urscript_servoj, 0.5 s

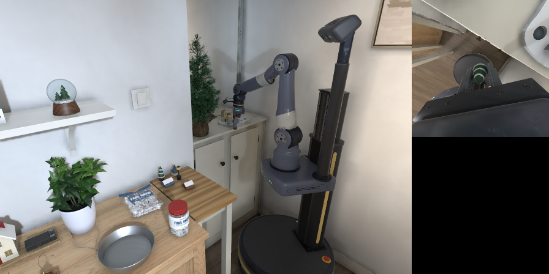R joints 61 14 100 7 63 -51, 258 -311 159, 13 0 -99, -23 -97 -3, 31. Torso joints 447. Base. Camera 667 1070 648, -15 -92 -37, -99 17 -2
servoj([1.0730, 0.2415, 1.7427, 0.1281, 1.0961, -0.8972])
rq_move(182)
set_torso([0.447])
set_base([0.000, 0.000, 0.0000])

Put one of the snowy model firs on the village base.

servoj([1.2198, 0.4912, 1.3658, 0.1943, 1.2212, -1.2364])
rq_move(255)
set_base([0.000, 0.000, -0.0001])
